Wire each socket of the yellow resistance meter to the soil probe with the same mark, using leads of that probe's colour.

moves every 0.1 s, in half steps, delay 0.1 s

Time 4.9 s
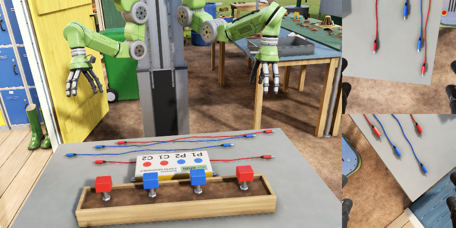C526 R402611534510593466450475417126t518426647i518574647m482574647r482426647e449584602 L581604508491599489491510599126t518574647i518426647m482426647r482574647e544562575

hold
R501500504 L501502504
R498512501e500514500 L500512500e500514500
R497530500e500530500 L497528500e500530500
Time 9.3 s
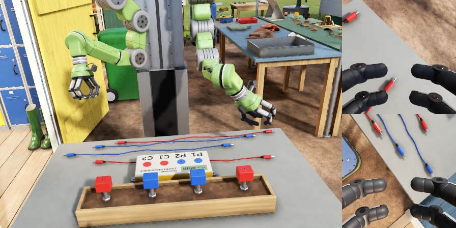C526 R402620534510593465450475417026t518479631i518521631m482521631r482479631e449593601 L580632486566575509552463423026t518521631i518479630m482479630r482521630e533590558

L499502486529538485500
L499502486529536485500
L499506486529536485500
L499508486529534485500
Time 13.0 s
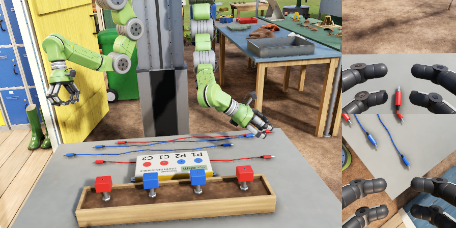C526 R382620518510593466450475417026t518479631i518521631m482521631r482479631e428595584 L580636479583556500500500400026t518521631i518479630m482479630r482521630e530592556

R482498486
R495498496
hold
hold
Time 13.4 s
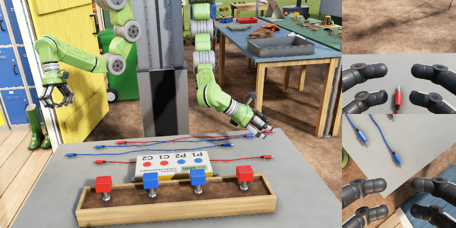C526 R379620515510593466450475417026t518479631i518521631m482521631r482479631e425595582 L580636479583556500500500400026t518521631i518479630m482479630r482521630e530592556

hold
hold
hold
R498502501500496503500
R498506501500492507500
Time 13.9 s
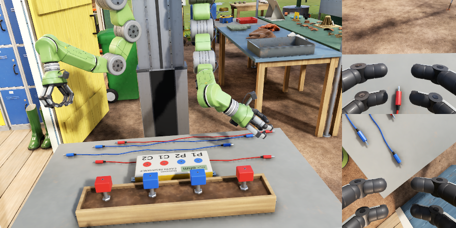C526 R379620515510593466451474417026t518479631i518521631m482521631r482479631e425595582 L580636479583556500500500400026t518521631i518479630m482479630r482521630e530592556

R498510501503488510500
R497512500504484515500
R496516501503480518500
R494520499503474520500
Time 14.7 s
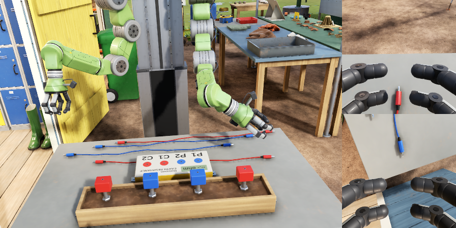C526 R376628513493596472492471404026t518479631i518521631m482521631r482479631e429597583 L580636479583556500500500400026t518521631i518479630m482479630r482521630e530592556

R492524486508454537500
R492522483507448540500
R493520478507444542500
R497516472508440547500
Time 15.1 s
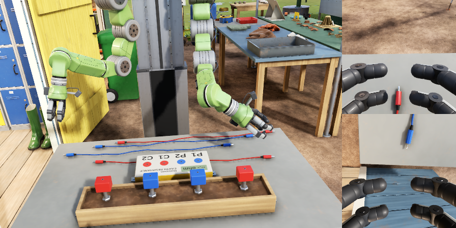C526 R373633509476593472536481409026t518479631i518521631m482521631r482479631e431599586 L580636479583556500500500400026t518521631i518479630m482479630r482521630e530592556

R502512466509438548500
R505508461509434551500
R512504453509430556500
R521500449509428558500
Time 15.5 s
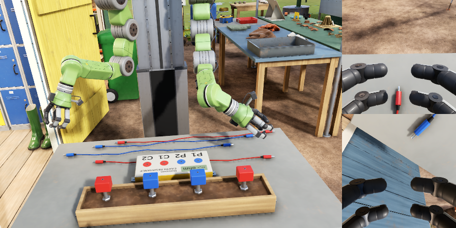C526 R374635500459583462577509437026t518479631i518521631m482521631r482479631e434600591 L580636479583556500500500400026t518521631i518479630m482479630r482521630e530592556

R530494447509426561500
R542490446509424568500
R553490447511422574500
R565492450514418582500
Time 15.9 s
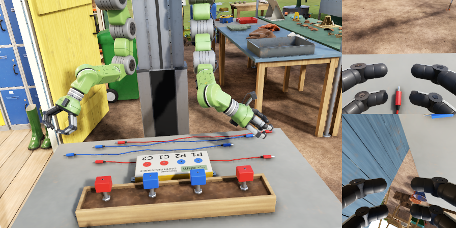C526 R382633487449563442583554487026t518479631i518521631m482521631r482479631e435601598 L580636479583556500500500400026t518521631i518479630m482479630r482521630e530592556

R581494454517416592500
R596490455518412607500
R607476452519410624500
R603460450517416635500e488496511
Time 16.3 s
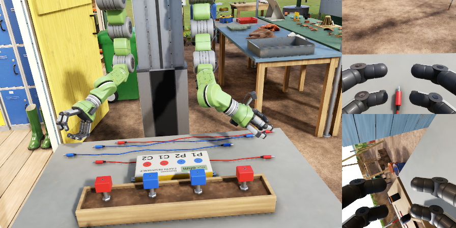C526 R401629476456535417513594532026t518479631i518521631m482521631r482479631e433601605 L580636479583556500500500400026t518521631i518479630m482479630r482521630e530592556

R590448450513428636500e492496493
R579444448509440634500e496498481 Le499506498
R578452451507448632500e498502474
R586466458509452634500e499502473
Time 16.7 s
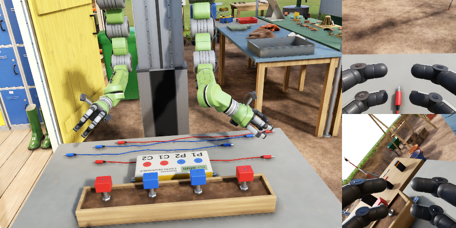C526 R420618464478508403418552523026t518479631i518521631m482521631r482479631e432600602 L580636479583556500500500400026t518521631i518479630m482479630r482521630e530592556

R592482463508452637500e498500471
R594506472508452637500e500498470 Le500498497
R589526478510454636500e500498470 Le500502497
R584548484513454640500
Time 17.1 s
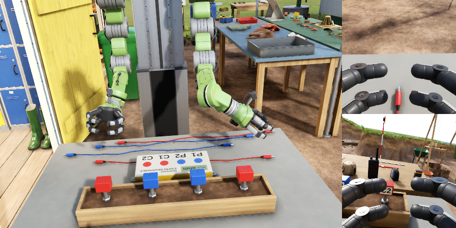C526 R441619458506507400410458492026t518479631i518521631m482521631r482479631e432600596 L580636479583556500500500400026t518521631i518479630m482479630r482521630e530592556

R570560490512454639500
R548572497513456636500
R526576501514456635500
R508574507517456632500
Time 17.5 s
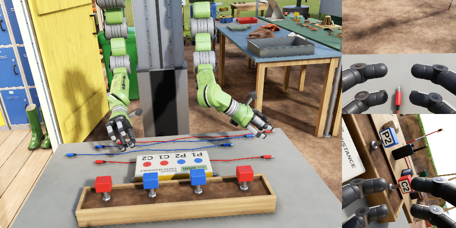C526 R453637457519535408508406466026t518479631i518521631m482521631r482479631e432599590 L580636479583556500500500400026t518521631i518479630m482479630r482521630e530592556

R489554516522458629500
R471524525527466615500
R451500527532478596500
R429498529536488583500
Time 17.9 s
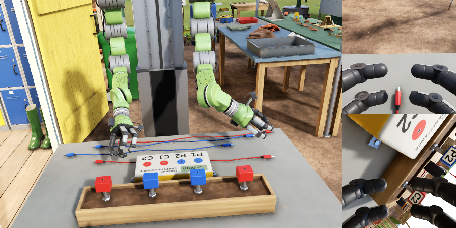C526 R447643461503559419574444462026t518479631i518521631m482521631r482479631e432598588 L580636479583556500500500400026t518521631i518479630m482479630r482521630e530592556

R405510530540490583500
R386522531548490584500
R378520535556490583500
R385512540560486580500e505502454
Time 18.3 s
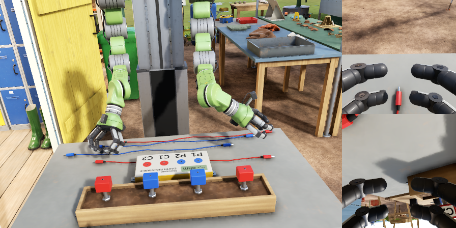C526 R423647468467574441592511462026t518479631i518521631m482521631r482479631e433596582 L580636479583556500500500400026t518521631i518479630m482479630r482521630e530592556

R403504541568478574500e505508451 Le500500497
R430498540576470568500e507506447
R461492532578462556500e510496447
R488494524577458545500e511494452
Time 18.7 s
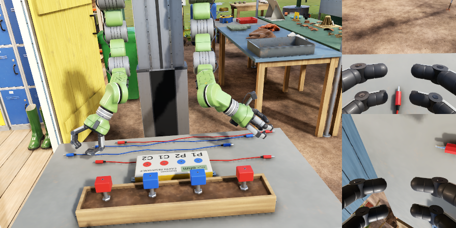C526 R406647477439573469576565504026t518479631i518521631m482521631r482479631e434597573 L580636479583556500500500400026t518521631i518479630m482479630r482521630e530593556

R503492518572458536500e512494453
R512492513569458528500e513494458
R514490509565460523500e514494462 Le499492496
R514488509563462520500e513492465
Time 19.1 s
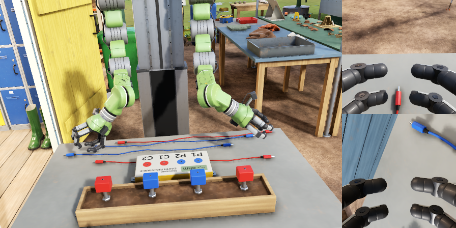C526 R408645480430569485550563559026t518479631i518521631m482521631r482479631e437596565 L580636479583556500500500400026t518521631i518479630m482479630r482521630e530592556

R513484508558466517500e513490468
R513484508554468515500e512492473
R512484506548472514500e512494476
R512484506544474512500e512494476
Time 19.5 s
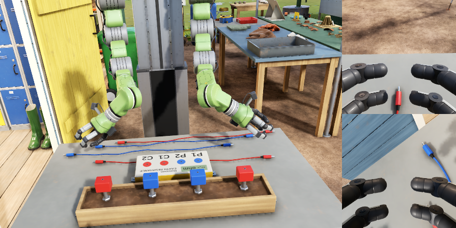C526 R411642481423564496523535591026t518479631i518521631m482521631r482479631e440595559 L580636479583556500500500400026t518521631i518479630m482479630r482521630e530592556

R510482503540476510500e511492479
R510484503537480509500e510492480
R510484503532484509500e510494483
R507486502525486506500e508496487
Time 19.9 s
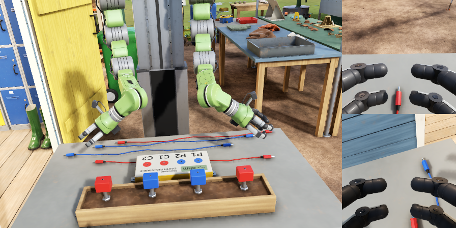C526 R413638482420559500509513599026t518479631i518521631m482521631r482479631e442593556 L580636479583556500500500400026t518521631i518479630m482479630r482521630e530592556

R504488502521490504500e506496488
R504492502515492504500
R504494502510494503500
hold
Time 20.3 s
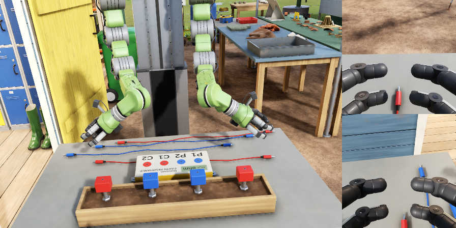C526 R414637482418557501502500600026t518479631i518521631m482521631r482479631e443593555 L580636479583556500500500400026t518521631i518479630m482479630r482521630e530593556

R500498503503500500500
hold
hold
R504516502 L506516501
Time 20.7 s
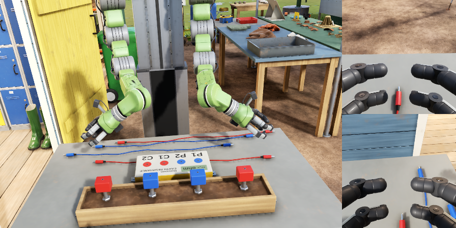C526 R413637482418557502502499600026t518479631i518521631m482521631r482479631e443593554 L580636479583556500500500400026t518521631i518479630m482479630r482521630e530593556

R511536504497500500500 L511538502499502498500
R516560508 L516564501499504498500
R516574508 L517578500500504500500
R512572506 L513574500
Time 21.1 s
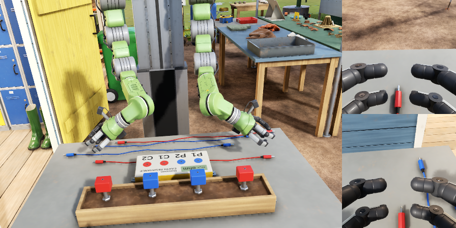C526 R416648483418556502502500600026t518479631i518521631m482521631r482479631e444593553 L583648479583555499499500400026t518521631i518479630m482479630r482521630e531593554

R508558504 L507560502
R504532505 L502534503
R501510504
hold
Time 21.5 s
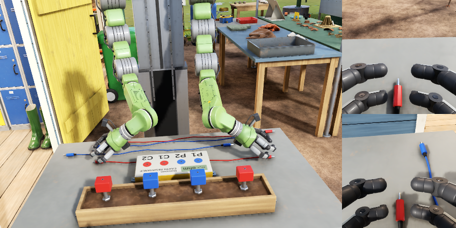C526 R418657483418557502502500600026t518479631i518521631m482521631r482479631e445593551 L585657479583555499498500400026t518521631i518479630m482479630r482521630e531593552

hold
hold
hold
R499498498
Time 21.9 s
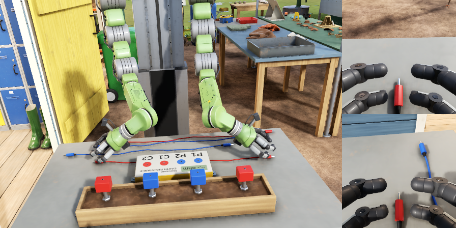C526 R417656483418557502502500600026t518479631i518521631m482521631r482479631e445593551 L584657479583556498498500400026t518521631i518479630m482479630r482521630e531593552

hold
hold
hold
R501522502t500506500i500495500m500495500r500505500 L500520503t500494499i500505500m500505500r500495500
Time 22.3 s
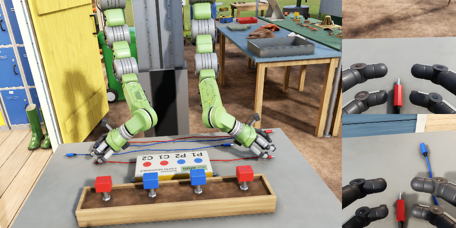C526 R417657483418557502502501600026t518479631i518521631m482521631r482479631e445593551 L584657479583556498498500400026t518521631i518479630m482479630r482521630e532593552

R501542502 L500540503
R500538503i500495500m500495500r500505500 L500538500t500495500i500505500m500505500r500495500
R500522500t500503500i500495500m500495500r500505500 L500522500500502500500t500497500i500505500m500505500r500495500e500484480
Ri500495500m500495500r500505500 L500508503i500505500m500505500r500495500e500488490
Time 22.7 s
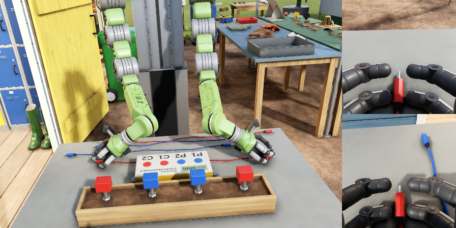C526 R417663482417556502502500600015t518485631i518516631m482516631r482484630e447592546 L585663478583555498498500400015t518515631i518484630m482484630r482516630e532591547

R501504504t500502500i500495500m500495500r500505500 Lt500498500i500505500m500505500r500495500e501496494
Rt500503500i500495500m500495500r500505500 Lt500497500i500505500m500505500r500495500
Rt500504500i500495500m500498500r500501500 Lt500497500i500505500m500500501r500501500
R498504501t500504500i500495500m500500499 Lt500496500i500505500m500499500r500501500
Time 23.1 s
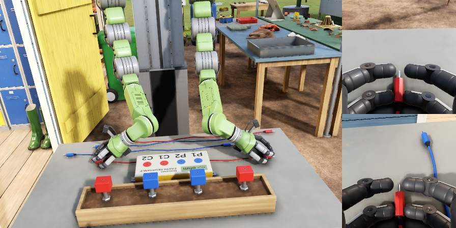C526 R418663483418557501502501600006t518488631i518510631m482514631r482488631e447591546 L585663479583555498497500400006t518512631i518490631m482487631r482513631e532591547

Rt500504500i500495500m500500499r500499500 Lt500496500i500505500r500501500
Rt500504500i500495500 Lt500496500i500505500
Rt500504500 Lt500496500i500503500
Rt500504500m500500501 Lt500496500
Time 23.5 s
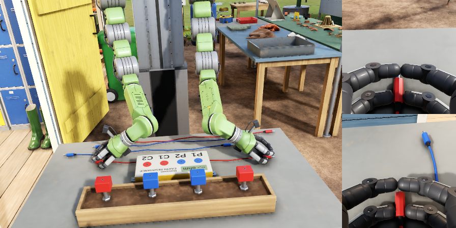C526 R417663483418557501502501600000t518493631i518506632m482514630r482488630e447591546 L585663479583555498497500400000t518508631i518494631m482486630r482513630e532591547

Rt500500499i500497498m500498500r500502500 Lt500500499i500502499m500502500r500498500
Rt500500498i500496497m500497499r500503499 Lt500500498i500504497m500503499r500497499
R500502503t500501498i500495497m500496499r500504499 L500502503t500499498i500505497m500504499r500496499
R500494503 L500494503
R500488503 L500488503
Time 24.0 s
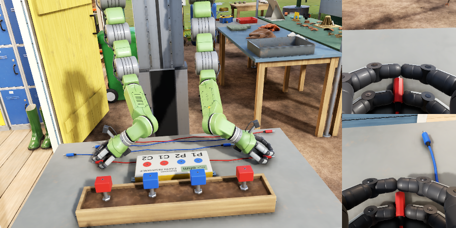C526 R418663483418557502502500600000t518492630i518505631m482514630r482488630e447592547 L585663479583556498497500400000t518508630i518495630m482487630r482512630e532591548

R500486503 L500486503
hold
hold
hold
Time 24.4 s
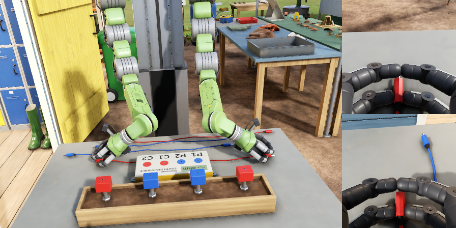C526 R418662483418557502502501600000t518492631i518505631m482514630r482488631e446592548 L585662479583556498497500400000t518508630i518495630m482487631r482512630e532591549

hold
Ri500497498
R500488500t500501499 L498486501t500499499i500502499
R500466500t500500499i500501499m500496499r500503499 L498466501t500500499i500499499m500503499r500497499
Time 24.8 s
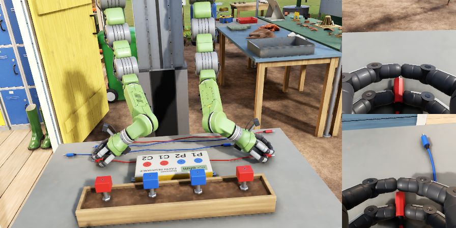C526 R418660482418557502502500600000t518492631i518505630m482514630r482488631e446592548 L585660479583556498497500400000t518508630i518495630m482487631r482512630e532592550

R500438500499500498500t500498500i500505500m500496500r500502500 L494438502t500502500i500495500m500503500r500498500
R500414497t500498500i500506500 L488414501498498501500t500502500i500494500
R501398492495504494500e491498512 L480400500495494506500m500504500r500497500
R502396486489512486500i500502500m500496499 L473400498489490516500i500498500m500504499e497494510
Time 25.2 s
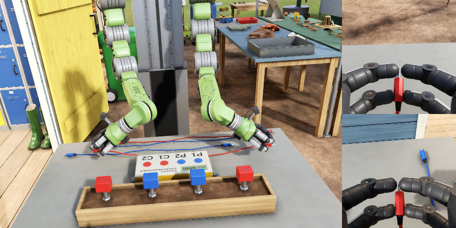C526 R418644482419559501503502600004t518490630i518510630m482513632r482488632e444592553 L582645479582557498499498400004t518510630i518490630m482487632r482513631e531592555

R503400480483518478500m500495498 L465404497487486522500r500496499e499492498
R505406476482518476500r500504498e496484488 L456412495485482526500m500505498r500495498e498480487
R507412472481518474500m500494498e495470471 L448420491486482528500e498484487
R507418470481520474500r500505498e497478480 L441426492486482528500m500506497e493470475
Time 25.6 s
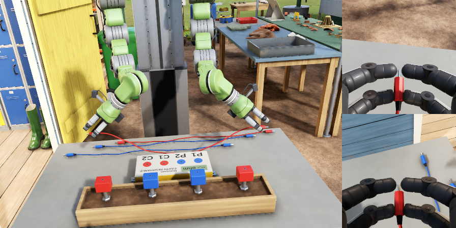C526 R420625476431573501516514598004t518490630i518510630m482512632r482488632e443588550 L573627477570571499511488401004t518510630i518490630m482488632r482512632e530590555

R509422466481520474500m500494497e497490477 L434432490483482528500r500494497e492460473
R511430462482518473500m500493497r500506497 L428440492485480529500
R511438459482518473500 L423448491485482529500m500507496
R512442456482518473500m500493496r500507497 L420454488485482529500r500493497
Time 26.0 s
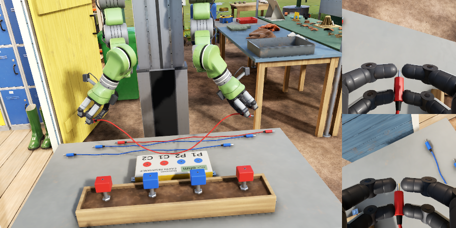C526 R422610468447585498533522592004t518490630i518510630m482512632r482488632e442582541 L558614475554584497526480406004t518510630i518490630m482488632r482512632e528582551

R513450455481518474500m500493496 L415464487485482529500
R515456454481518474500r500508496 L412468486485482529500m500508496
R517462452479518473500m500492496 L409476486485482529500r500492496
R517468452479518473500 L408484487485482529500
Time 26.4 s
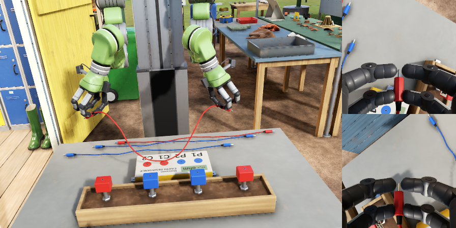C526 R426601457463593492550526583004t518490630i518510630m482512632r482488632e440573533 L539607471537593493542476412004t518510630i518490630m482488631r482512632e525575549

R518476451479518473500m500492495r500509495 L408490487485482529500m500509495
R518482451479518473500 L408496487485482529500r500491495
R518488451479518473500m500491495 L408502487483484528500
R518494451478516474500m500491495r500510495 L408508487483484528500
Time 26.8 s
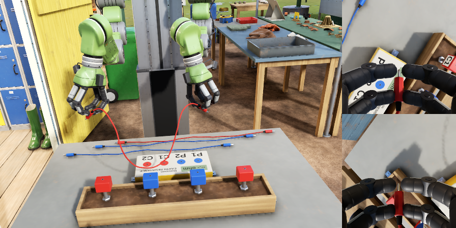C526 R431597444483597481567526569004t518490630i518510630m482512631r482488631e437568527 L516607467517597484559477423004t518510630i518490630m482488631r482512631e522572549

R518502451478516474500 L410514488485482529500m500510494
R518508454481518474500 L415520487483484530500r500490495
R517514457481518474500m500490494 L418526487482484529500
R519520458478516474500r500511494 L422532489483484528500m500511494
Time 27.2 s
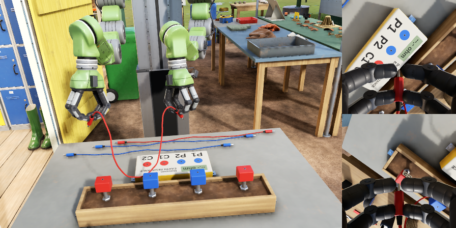C526 R435599433497595469580520556004t518490630i518510630m482512631r482488631e435568525 L497612464500596473573482434004t518510630i518490630m482488631r482512631e519575551

R517528460478516474500 L426538488482484529500r500489494
R515534464478518474500 L432544489482484529500
R516542468478518474500m500489494r500512494 L436550491482484529500
R514548472478518474500 L444554492482484529500m500512494
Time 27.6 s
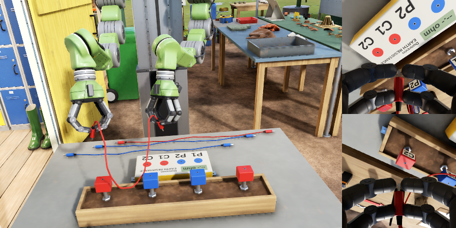C526 R438606426509590456589513544004t518490630i518510630m482512631r482488631e433573527 L483620461486592462582489444004t518510630i518490630m482488631r482512631e518581555

R512556476479518473500m500489493 L452562493482484529500
R511562479478518474500 L458566494483482528500m500512493r500488493
R512566486483514480500m500488493r500513493 L468570497486486521500
R508566491490506490500 L479568499491494512500m500513493
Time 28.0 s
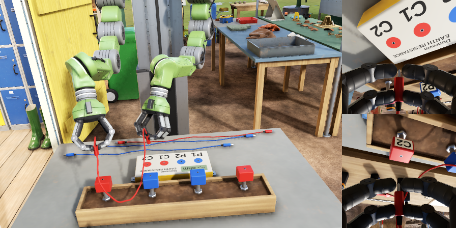C526 R441618420518580443595501532004t518490630i518510630m482512631r482488631e431580532 L473634459475583451589500455004t518510630i518490630m482488631r482512631e518589561

R503558498 L492558499r500487493
R503542500r500514493 L499542498497500502500
R502524503 L501524502m500513492
Rm500487492r500514492 L502508503r500486492
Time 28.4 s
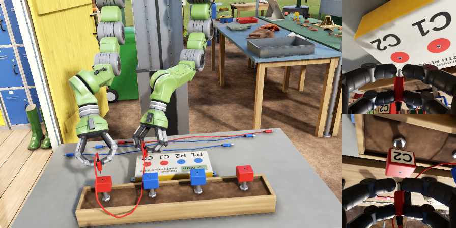C526 R441627419519579442595500531004t518490630i518510630m482512631r482488631e431582533 L471643458473582449589501455004t518510630i518490630m482488631r482512631e518591562

Lm500514492
Rr500514492
Rm500486492r500515492
L501500502
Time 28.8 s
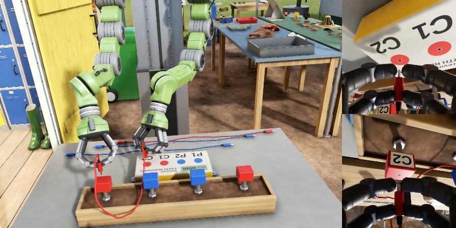C526 R441628419519579442595501531004t518490630i518510630m482512631r482488631e431582533 L472643459473582449589501455004t518510630i518490630m482488631r482512631e518591562

Rm500486491r500515491 Lm500515491r500485491
R502498503 L501500502
Rm500485491
Rr500516491 Lr500484491
hold
Rm500485490r500516490 Lm500516490r500484490
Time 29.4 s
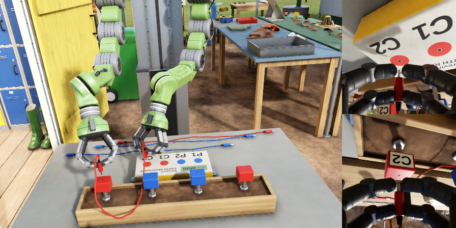C526 R441628419519579442595501531004t518490630i518510630m482512631r482488631e431582533 L472644459473582449589501455004t518510630i518490630m482488631r482512631e518591562

R501500502499500498500m500484490 L501500502
R503508500496502498500 L501510502494500502500
R502516499495502496500r500517490 L501518502490500503500r500483490
R501516502496500498500 L502516503492500503500m500517490
R501510502m500483489r500517489 L502510503
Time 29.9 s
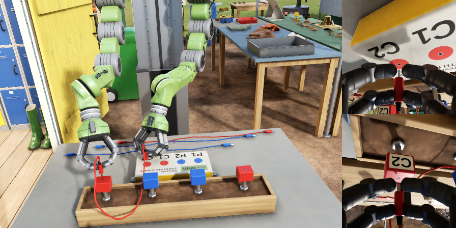C526 R441630419520578440595499531004t518490630i518510630m482512631r482488631e431584534 L472646458472579445589500455004t518510630i518490630m482488631r482512631e519592564

R502510503 L502510503m500517489r500483489
R501510502 L501510502502500499500
R500510503 L501506502512500493500m500518489r500482489
R500510503501500502500r500518488 L501506504526500485500
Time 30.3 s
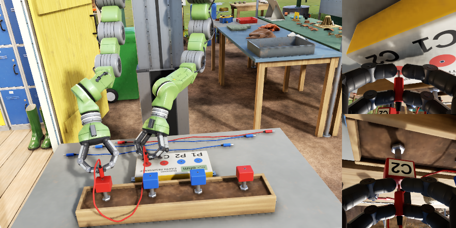C526 R442632419520577440595500531004t518490630i518510630m482512631r482488631e431584534 L472649458473580446589500455004t518510630i518490630m482488631r482512631e518592562

R501512504511500504500m500482488 L502506506534500482500r500482489
R501512504522500506500 L504506505535500483500m500518488
R500508503518500504500 L502506503523500490500r500481488
R501506504 L502504503509500496500m500519488
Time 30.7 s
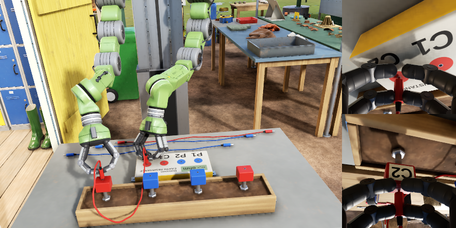C526 R441634419518583446595500531004t518490630i518510630m482512631r482488631e432580529 L472649459482592465589500455004t518510630i518490630m482488631r482512631e514585552

Rm500481488r500519488
R502504506501500502500
R501504504
Rm500480488 Lm500520488r500480488
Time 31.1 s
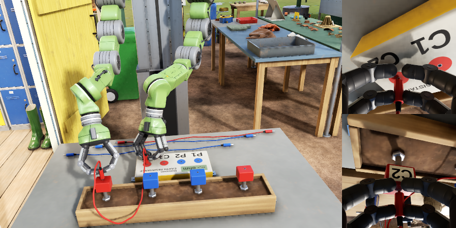C526 R441634419517583447595500531004t518490630i518510630m482512631r482489631e432580529 L472649460483593467589500455004t518510630i518490630m482488631r482512631e513585551

hold
Rt500495500i500505500m500485489r500514489 Lt500505500i500495500m500515489r500485489
R501506502t500489500i500511500m500491490r500507490 L501506502502500499500t500511500i500489500m500508490r500492490
R501508502501498502500m500494491r500505491 L501506502503500498500m500506491r500494491
